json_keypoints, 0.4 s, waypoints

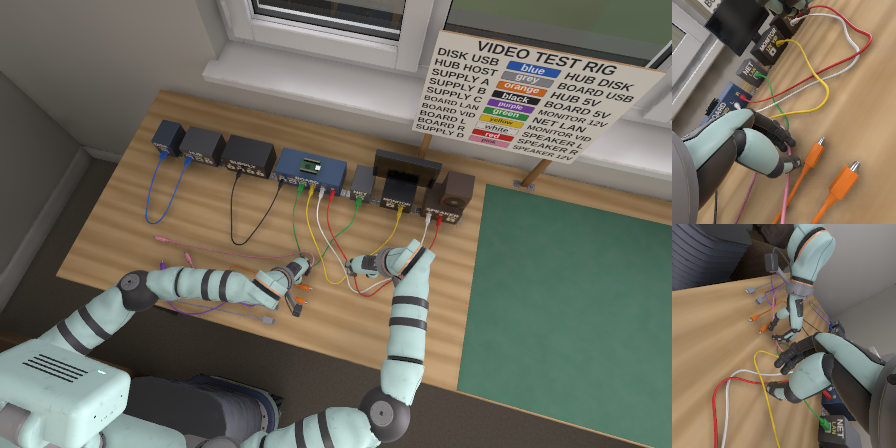R 597 -385 863, 6 0 -100, -1 100 0, 20, tips 13 23 104, 20 56 105, 6 56 106. L 573 -226 774, 0 1 -100, -96 27 0, 14, tips 13 -26 104, 20 -50 106, 5 -54 105. Base. Camera 344 -395 1792, 36 11 -93, 26 -97 -1
{"right": {"points": [589.6, -384.7, 982.7, 597.4, -404.5, 862.9, 597.0, -364.6, 862.9], "thumb": [12.7, 23.4, 104.4], "index": [19.9, 56.1, 105.4], "middle": [5.6, 55.7, 105.6]}, "left": {"points": [572.5, -226.9, 894.1, 556.7, -221.7, 774.0, 589.2, -230.9, 774.1], "thumb": [12.8, -25.6, 104.3], "index": [20.1, -50.5, 105.6], "middle": [5.5, -53.5, 104.7]}, "base": [0.0, 0.0, 0.000]}

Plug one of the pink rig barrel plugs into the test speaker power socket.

{"right": {"points": [589.5, -384.3, 982.7, 597.3, -404.4, 863.0, 596.9, -364.4, 862.9], "thumb": [12.6, 22.7, 104.3], "index": [19.8, 56.3, 105.3], "middle": [5.6, 56.4, 105.4]}, "left": {"points": [573.3, -227.0, 898.1, 554.1, -220.8, 778.1, 593.3, -232.0, 778.2], "thumb": [13.1, -21.9, 104.4], "index": [20.1, -56.2, 104.9], "middle": [5.5, -56.5, 105.7]}, "base": [0.0, -0.1, 0.000]}
